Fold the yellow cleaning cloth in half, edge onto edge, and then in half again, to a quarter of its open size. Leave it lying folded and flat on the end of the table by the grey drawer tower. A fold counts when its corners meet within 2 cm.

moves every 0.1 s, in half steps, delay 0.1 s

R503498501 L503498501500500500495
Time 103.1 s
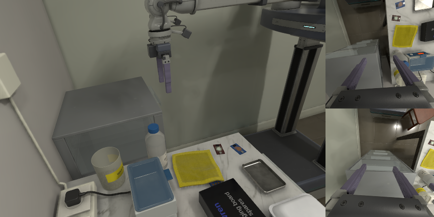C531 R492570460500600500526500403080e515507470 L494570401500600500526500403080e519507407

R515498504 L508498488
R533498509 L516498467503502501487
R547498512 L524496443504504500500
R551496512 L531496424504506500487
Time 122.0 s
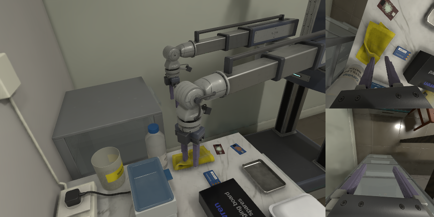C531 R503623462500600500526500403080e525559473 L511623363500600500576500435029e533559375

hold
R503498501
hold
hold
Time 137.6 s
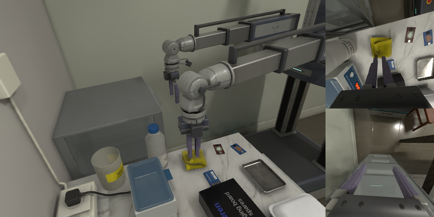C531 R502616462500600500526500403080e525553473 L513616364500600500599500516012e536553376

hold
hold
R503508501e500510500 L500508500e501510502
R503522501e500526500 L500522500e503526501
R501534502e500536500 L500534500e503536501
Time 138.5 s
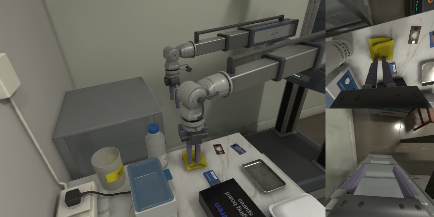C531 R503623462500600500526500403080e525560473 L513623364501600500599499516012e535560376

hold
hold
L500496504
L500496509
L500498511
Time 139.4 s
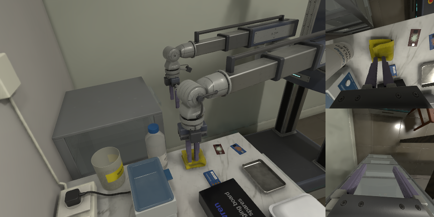C531 R503623462500600500526500403080e525560473 L513623366500600500599499516012e535560377

hold
L494498496
L487498491
L481498487
L477498484
L478498486
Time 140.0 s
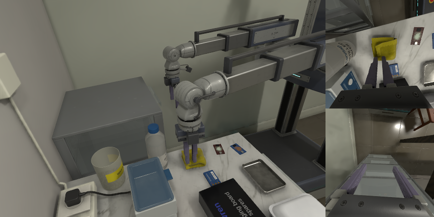C531 R503623462500600500526500403080e525560473 L510623364501600500599499516012e532560376

L484498490
L491498495
hold
hold
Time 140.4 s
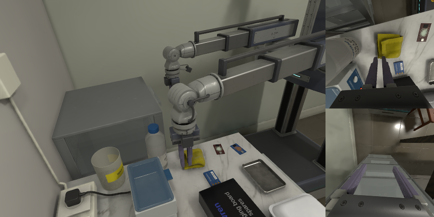C531 R503623462500600500526500403080e525560473 L507623362501600500599499516012e529560373

hold
R503494501 L501492502
R503482501e500484500 L501480502e503484501
R500468500e500470500 L503468501e503470501
R500464500e500466500 L503462501e503466501
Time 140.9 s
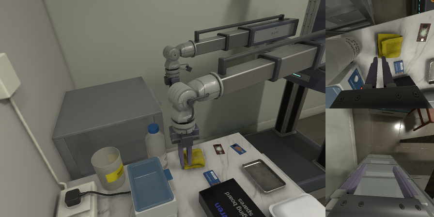C531 R503621462500600500526500403080e526559473 L507622362501600500599499516012e529559373

R501472502e500474500 L500472500e502474499
L500486500
hold
hold
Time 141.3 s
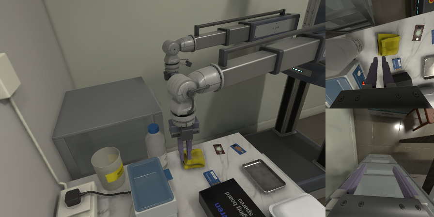C531 R503616462500600500526500403080e525553473 L507616362500600500599500516012e529553373

hold
L500496509500510500503
L499496516500520500504
L499496522500530500500
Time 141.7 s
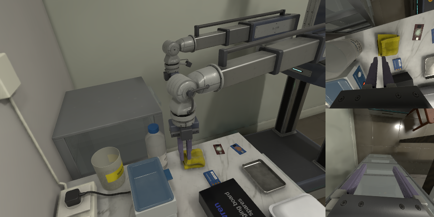C531 R503616462500600500526500403080e525554473 L506617363501600500599499511012e529554374

L499496527500536500507
L498496529501538502500
L498496529501538502500
L498496529500538500500
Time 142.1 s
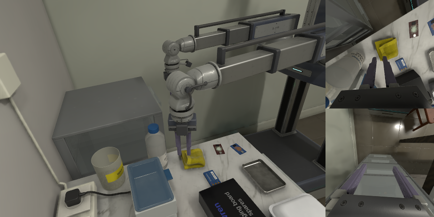C531 R503616462500600500526500403080e525554473 L506617368500600500599500485019e529554378

L498496529500538500504
L498496529500538500500
L497496528500538500500
L498496525500534500500
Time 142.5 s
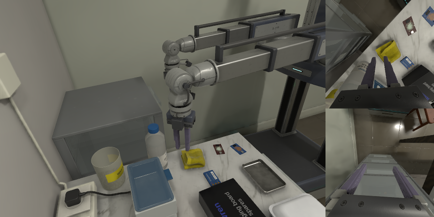C531 R503616462500600500526500403080e525554473 L505617374500600500591500458023e528554384

L499496522500532500503
L499496522500528500500
L499496518500522500500
L500496511500512500500
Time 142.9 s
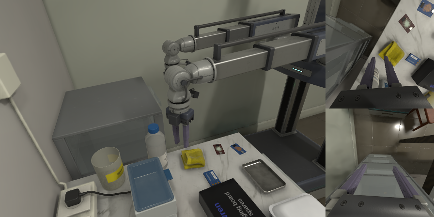C531 R503616462500600500526500403080e525554473 L505616379500600500579500438026e528554388

hold
hold
hold
R502502499 L500502500
R502514499e500518500 L500514500e500518500
